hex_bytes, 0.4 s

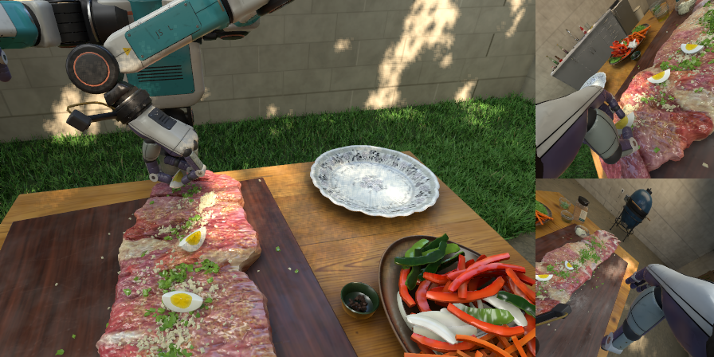R -328 138 386, 0 100 0, 20 0 -98, 93, tips 15 -10 122, 21 103 119, 4 105 123, -13 105 119, -28 101 98. L -158 355 497, 0 100 0, -99 0 15, 2, tips 18 -31 104, 19 -63 104, 7 -32 73, -8 -29 66, -17 -31 59. Camera 1250, 0 57 82, 100 0 0

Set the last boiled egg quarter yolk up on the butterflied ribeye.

8077FD8008008007FD0008008008008008008008008008008008008008008008008848A88E890C816802FE7800800800800800800800800800800800800800800800
